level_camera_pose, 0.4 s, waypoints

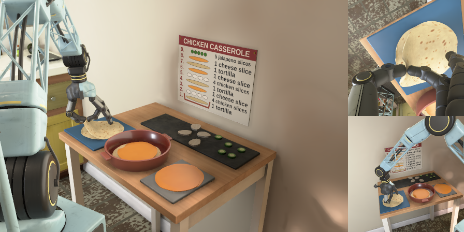R -354 574 1251, 7 100 2, 96 -7 27, 0, tips 0 -11 158, 30 95 176, 0 12 159, -30 95 177. Base. Camera 1496, 1 40 92, 100 -2 0
R412643563507600502596493527000t500500500i500500500m500500500r500500500 B500500500

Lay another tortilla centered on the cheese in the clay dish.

R430613566508600505585491551000t500503498m500495498
